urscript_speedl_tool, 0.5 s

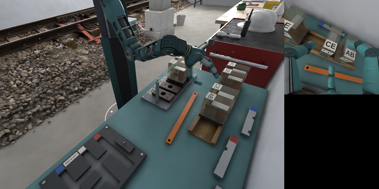R 289 395 550, 62 66 -42, -63 11 -77, 87, tips 0 -52 153, 45 26 153, -45 26 152. Base. Camera 589, -4 66 75, 100 6 0

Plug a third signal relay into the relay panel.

speedl(in_tool([0.028, 0.016, 0.047, 0.00, 0.00, 0.00]), a=5)
rq_move(104)
set_thumb([0.000, 0.000, 0.000])
set_index([0.000, 0.000, 0.000])
set_middle([0.000, 0.000, 0.000])
set_base([0.000, 0.000, 0.000])
